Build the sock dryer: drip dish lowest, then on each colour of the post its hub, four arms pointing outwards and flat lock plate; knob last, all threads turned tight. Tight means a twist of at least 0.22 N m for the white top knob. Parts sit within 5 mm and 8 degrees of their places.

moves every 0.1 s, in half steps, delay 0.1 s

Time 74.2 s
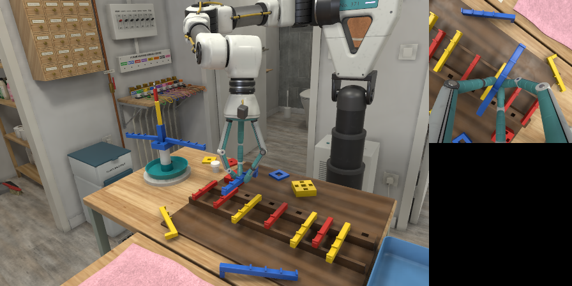C522 R498586408493598483416504554005t500486699i504504697m494504697e482496508

R376480590501496498500
R376478590501496498500e478492605
R376478590500494500500t500533486i491476491e484492594
R376478590e489494588
R373478591500496500500e494500582
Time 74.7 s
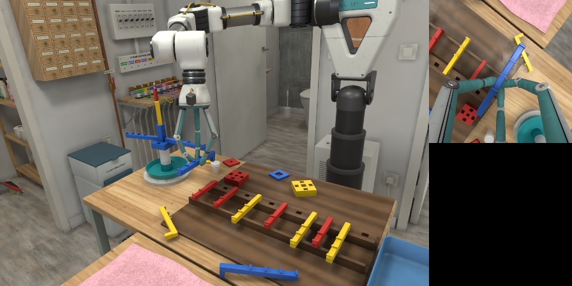C522 R473583425495598483414504551005t500486699i504504697m494504697e478495526

R373478591500496500500e498504577
R373478591498496499500e500504568
R378480590500494500500e501502557
R384480587e503502545
R403484579500496500500e503502535
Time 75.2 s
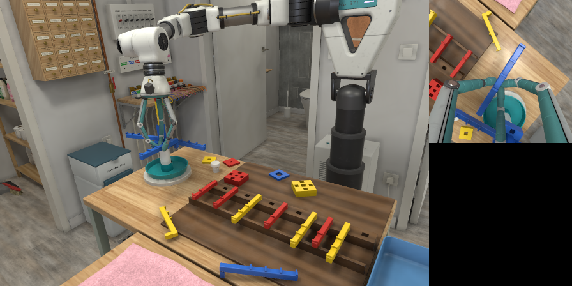C522 R443579447497598482412506548005t500486699i504504697m494504697e477495544

R429492571
R464506558
R494516546
R506512528
hold
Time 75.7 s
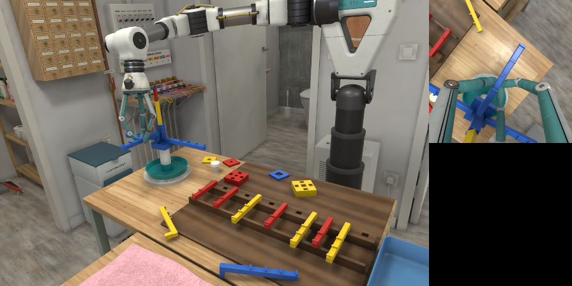C522 R431579459497598482412506546005t500486699i504504697m494504697e477495550

hold
R506498499500498500500
Ri492476492
hold
R504498501
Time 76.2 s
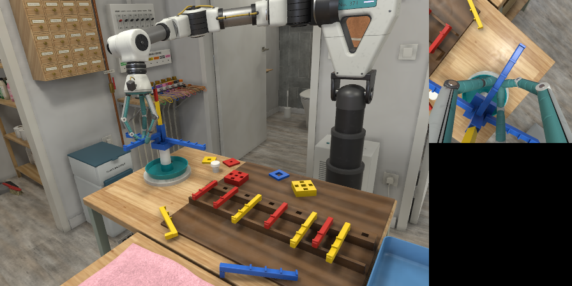C522 R431580461497598482411506546005t500486699i504504697m494504697e478496551

R500504500501500493500
R497510500501500486500
R496512499503500487500
R497510500502500491500t499534485m511478491
R503508500
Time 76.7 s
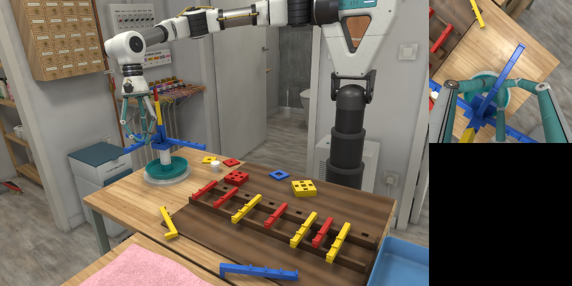C522 R431582461503598483412511546005t500486699i504504697m494504697e477497548

R503510502
R504516501
R504518501
R504518501
R504514501
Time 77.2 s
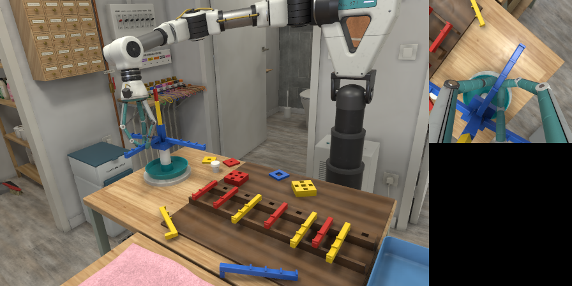C522 R431586461505598483412512546005t500486699i504504697m494504697e477499547

R503510500
hold
hold
hold
R504496501t500526490i491488495m509483494
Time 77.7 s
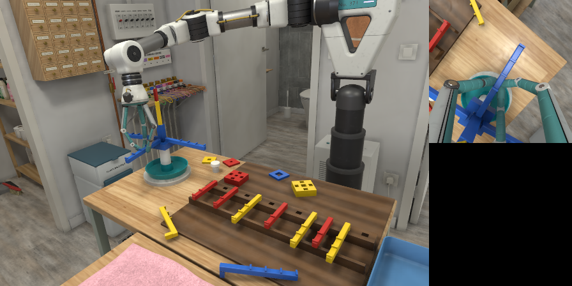C522 R431588461505598483412512546005t500486699i504505697m494504697e477500547

R504494501t500509497i498494498m503494498
Rt500499500i501500500m499500500
Rt500498500m499500500
Rt500499500i502500500m498500500
Rt500499500i502501500m498501500
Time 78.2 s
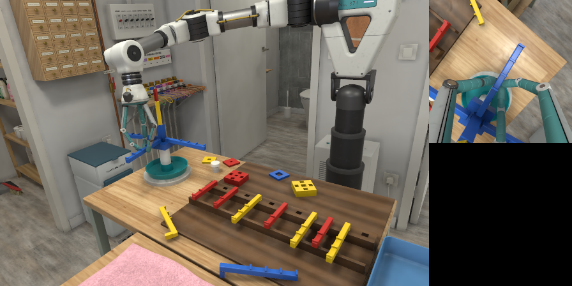C522 R431587461505598483412512546010t500483700i505506698m493506697e477499547

Rt500495499i508504500m493503500
Rt500488499i517507501m485507501
Rt500485500i519509502m483509502
Rt500491501
Ri507503501
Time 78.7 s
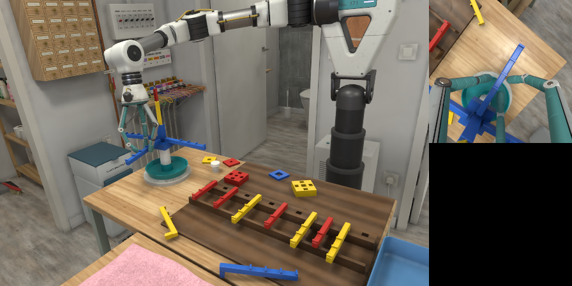C522 R431587461505598483412512546038t500471699i520512699m479512698e477499547

Rm498501500
R504488501
R504478501m499500500
R503468500
R503466500
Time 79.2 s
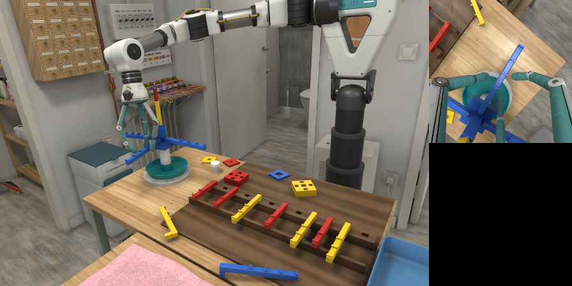C522 R431586461505598483412512546049t500468700i527515700m473515699e477499547

R503472500
hold
hold
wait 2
R504496501e500500497
Re500504497
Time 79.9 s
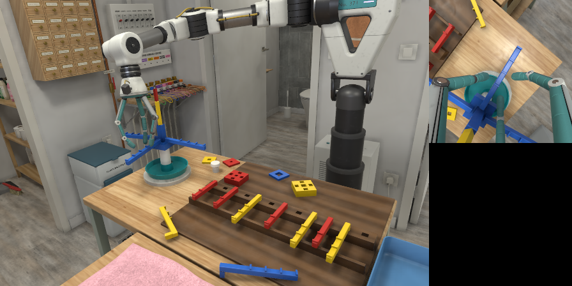C522 R431582461505598483412512546050t500468700i527515700m473515699e477497547

R504494501e500512500
Re498518499
Re498526499
Re498530499
Re497530500
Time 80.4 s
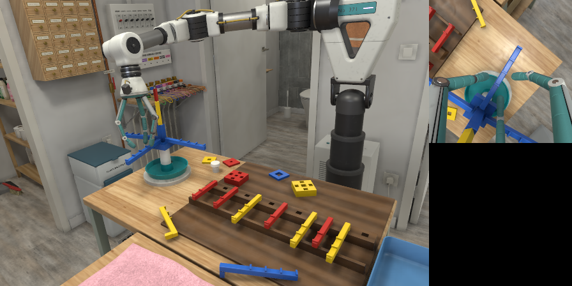C522 R431582461504598483412512546050t500468700i527515700m473515699e477501548

Re498534499
Re498534499
Re498532499
Re498532499
Re498534499
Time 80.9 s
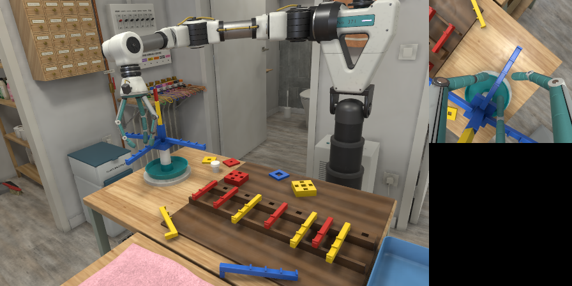C522 R431582461505598483412512546050t500468700i527515700m473515699e477506549

Re497536498
R502496501e497536498
Re497532495
R503498500
Re500514497
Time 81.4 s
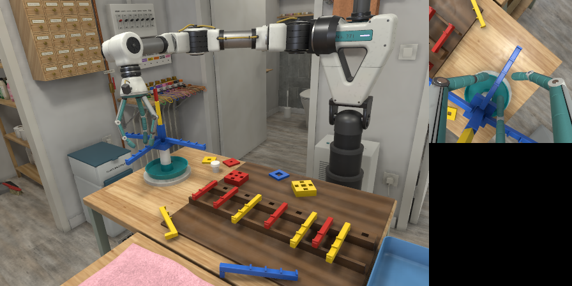C522 R431582461505598483412512546050t500468700i527515700m473515699e476513549

hold
hold
hold
hold
R503498502 B500501500
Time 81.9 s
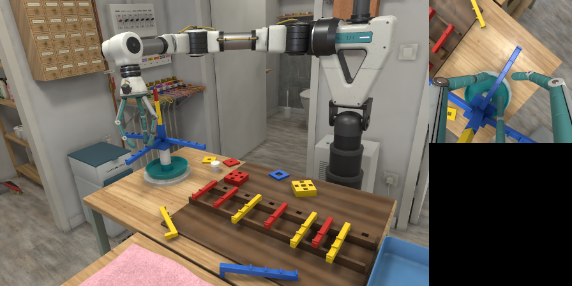C522 R431582461504598483412512546050t500468700i527515700m473515699e476514549

R500498503 B500502500
R496498505 B500504500
R494496508 B500506500
R489496511 B500509500
R486496514 B500511500
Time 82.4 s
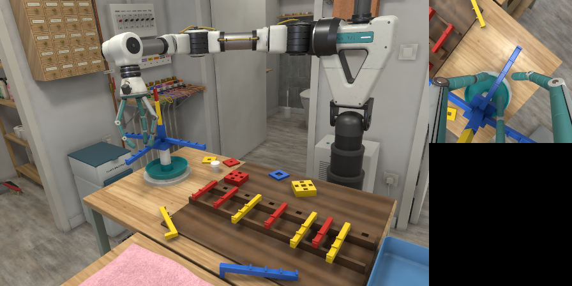C522 R431582461505598483412512546050t500468700i527515700m473515699e477514548

R484496518 B500512500
R481496518 B500513500
R476496521 B500515500
R473498525 B500516500
R473498525 B500517500
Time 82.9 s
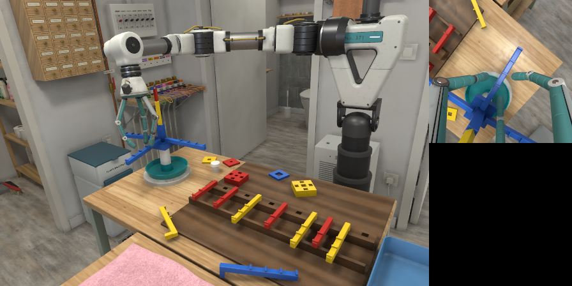C522 R431582460505598483412512546050t500468700i527515700m473515699e484514543

R473498525 B500517500
R472498526 B500517500
R473496525 B500516500
R473496525 B500515500
R474498523 B500514500
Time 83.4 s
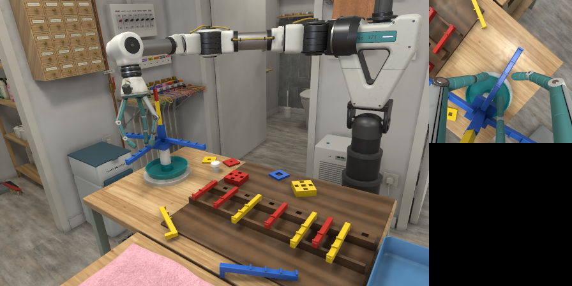C522 R432582460505598483412512546050t500468700i527515700m473515699e489514539

R477498523 B500514500
R480498520 B500512500
R484496518 B500511499
R487496513 B500508500
R490498513 B500507500
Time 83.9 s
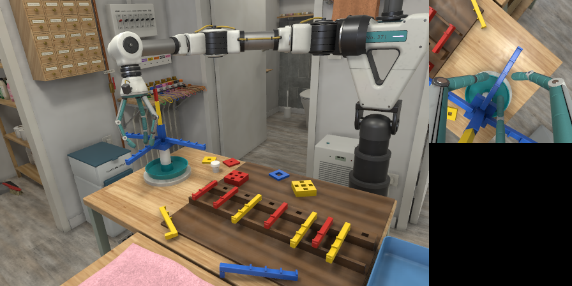C522 R431582461505598483412512546050t500468700i527515700m473515699e495515534

R495498506
hold
hold
hold
hold
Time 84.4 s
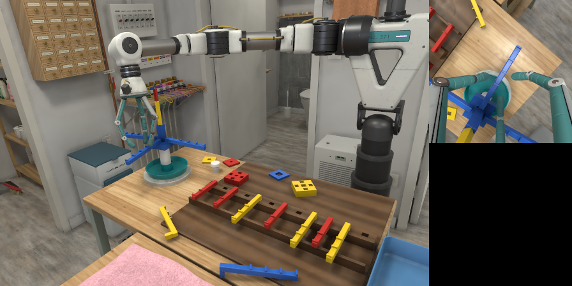C522 R431582461505598483412512546050t500468700i527515700m473515699e496515532

hold
hold
hold
R504494501
Re498514493
Re498522493
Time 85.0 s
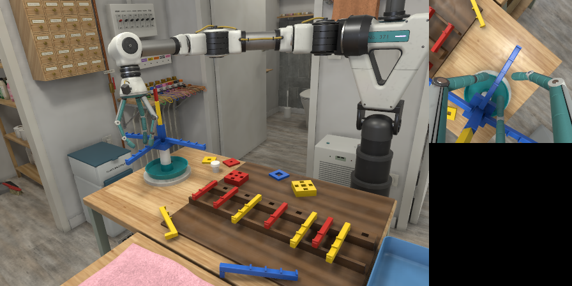C522 R431582461505598483412512546050t500468700i527515700m473515699e496515533

Re496532492
Re496532492
Re496532492
Re496530492
R504498501e496528492
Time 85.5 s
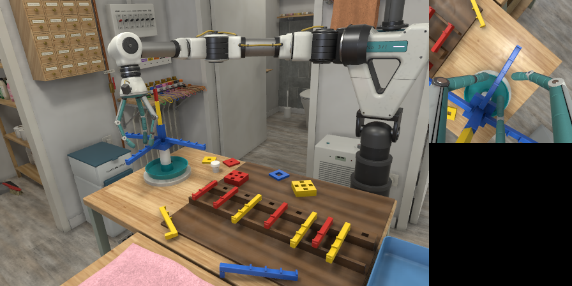C522 R431582461504598483412512546050t500468700i527515700m473515699e495520533

Re494524488
Re496518489
hold
hold
hold
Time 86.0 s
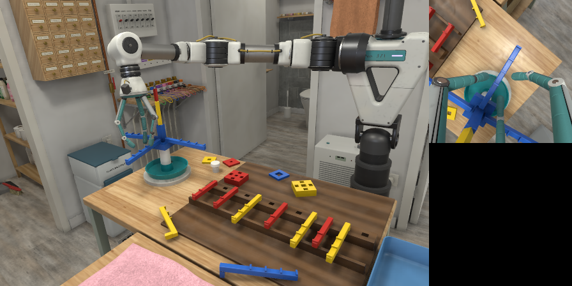C522 R431582461505598483412512546050t500468700i527515700m473515699e495524532

R505480497
R510464490
R528458468
R549468444
R572482414
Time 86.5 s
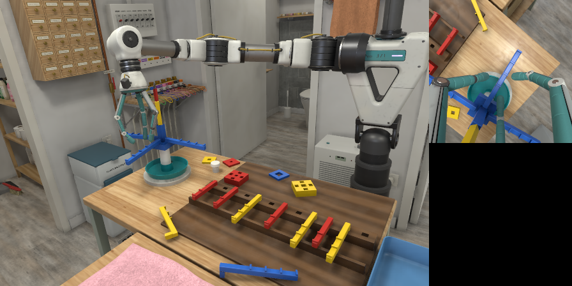C522 R433577458505598483412512546050t500468700i527515700m473515699e495522531

R587490393
R598498379500504500500
R602504374499508502500e497496449
R603512375498516503500
R602520377496524505500
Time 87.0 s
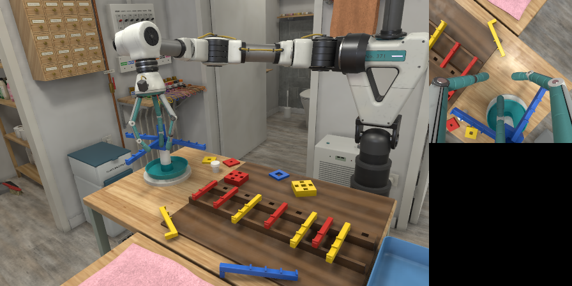C522 R453577432503598483414511550050t500468700i527515700m473515699e494521522

R604528378495534506500
R602538379495544509500
R602544379496554512500
R602550379496560512500
R602554379497564513500
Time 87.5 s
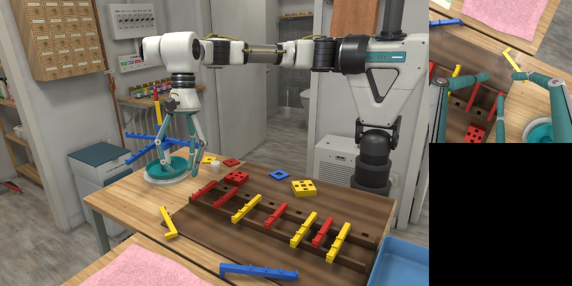C522 R474585406490598482434507575050t500468700i527515700m473515699e495522507

R601556381497564513500
R600554380499564514500e542496355
R600556380500566516500
R598554379503566515500
R598556379503564515500
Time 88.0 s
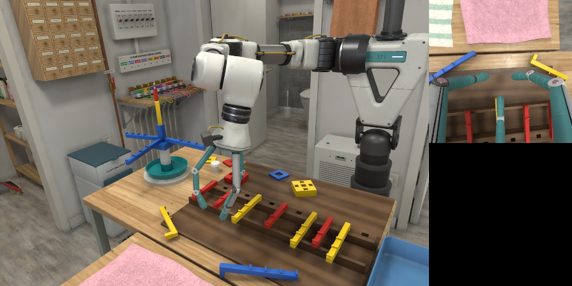C522 R493598381473596492475502597050t500468700i527515700m473515699e505521475

R591552384504560514500
R583546395504556511500
R566534419503544510500
R548524446502530507500
R525512471499516504500
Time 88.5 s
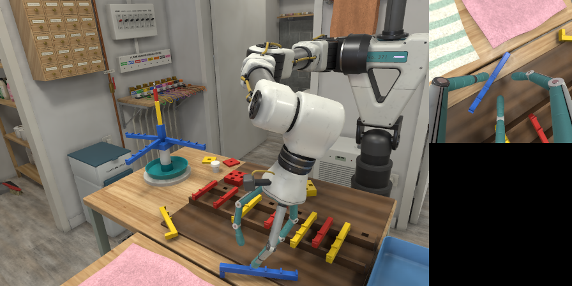C522 R509607361465594507513497599050t500468700i527515700m473515699e530528445

hold
R503498500499502502500
hold
hold
hold
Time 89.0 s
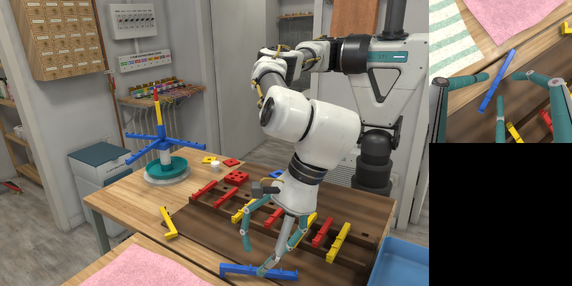C522 R510608359465593508516498599050t500468700i527515700m473515699e533529443

hold
R496514502497500500500t500506500i496498500m504498500
R490528503496500502500
R486540504t500506500i496498500
R486538504t500506500i496498500m504498500
R492524504499500502500t500506500i496497500
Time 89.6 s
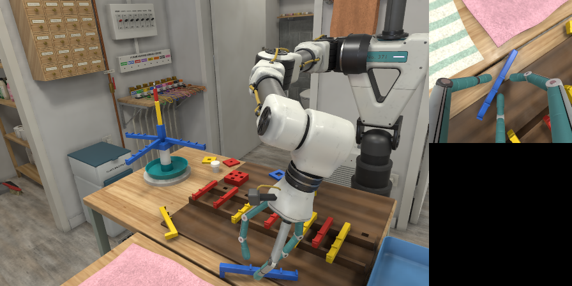C522 R508614360464593506516499599038t500476700i522513699m477513699e532531444

R498510503t500506500i496497500m504498500
Rt500506500i496498500m502498501
Rt500506500i496498500m502498501
Rt500506500i496498500m502498501
Rt500506500i496498500m503498501
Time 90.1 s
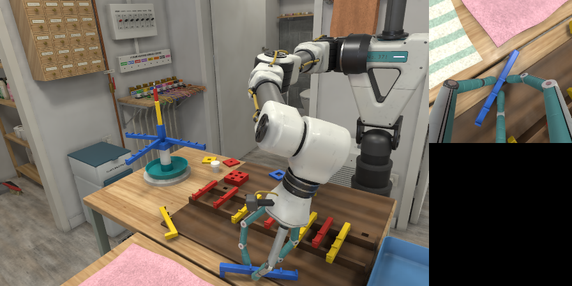C522 R507615360464593506516500599023t500485700i516509699m484510699e531532444

Rt500502500i496497500m503498501
Rt500500499i500499500m503497501
Rt500500499i501500500m504497500
Rm504496500
Rt500501500m505496500
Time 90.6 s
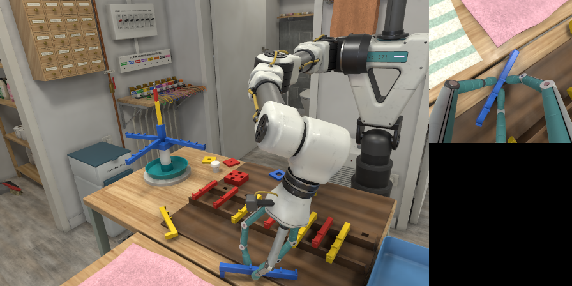C522 R507615360464593506516500599018t500486700i515509700m488508700e531532444

hold
Rm505496500
Rt500503499i498498499m503497498
Rt500513495i485491494m514490493
Rt500523491i473484488m526483486
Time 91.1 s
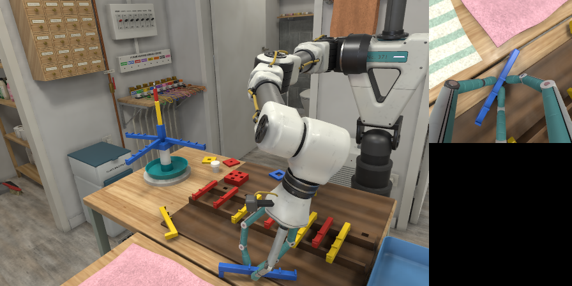C522 R507615360464593506516500599016t500485700i515508699m491507700e531532444

Rt500529487i469482484m532478481
Rt500529487i478483488m525478484
Ri478483488m523477485
Rt500527489i478482488m522475485
hold
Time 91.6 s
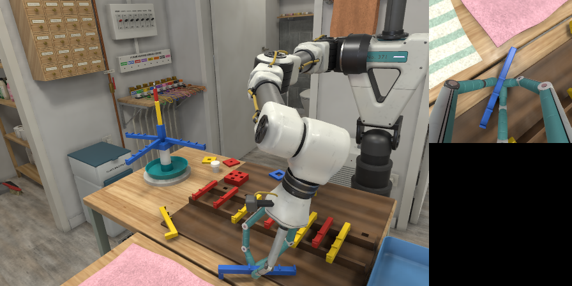C522 R507615360464593506516500599006t500488698i507506697m498507698e531532444

hold
R502496501i479481488m521474485
hold
Rm520473485
hold
Ri480481489m519472486
hold
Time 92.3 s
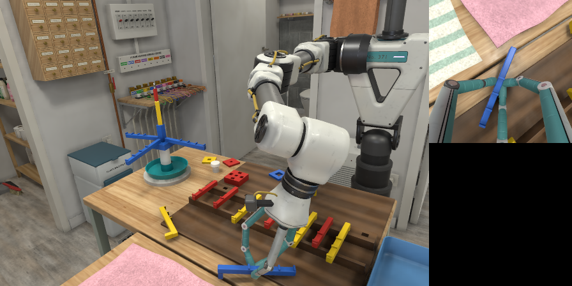C522 R507615360464593506516500599006t500487699i507505697m498506698e531532444

R503488502
R503470502t500529488i481482490m518472486
R502454507500498500500
R500444513
R494444536500492500500i483482490m517472486
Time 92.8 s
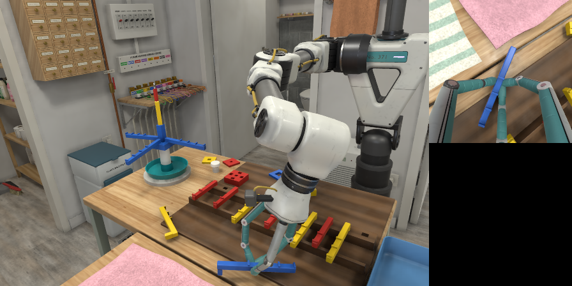C522 R507612360463593506516500599005t500486699i507504697m498505698e530530445

R484448569498486499500
R472450603498480499500m516471486
R465448632497474498500
R461444647500472497500i484483490m515471486
R461442653500470497500
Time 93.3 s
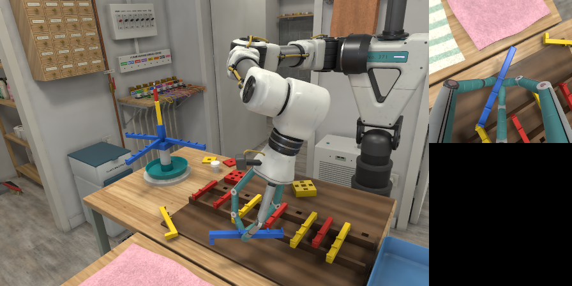C522 R502601375463593501505501600005t500486699i507504697m498504698e514522462

R461442653500470497500i485483491m515471486
R461442653500470497500
R460440652500470497500t500530487i486482491
R459442653501470496500
R460442652501470496500
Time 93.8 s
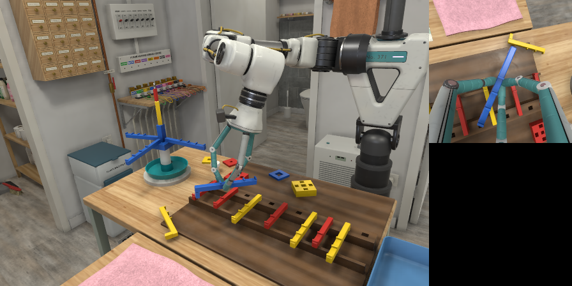C522 R493589407466593490482503598005t500486699i507504697m498504698e497516500

R460442652501470496500t500531487i486482491m514472487e498506687
R460442652500470497500
R460444652500470497500
R459450653500470497500i487481491
R457456655500470497500
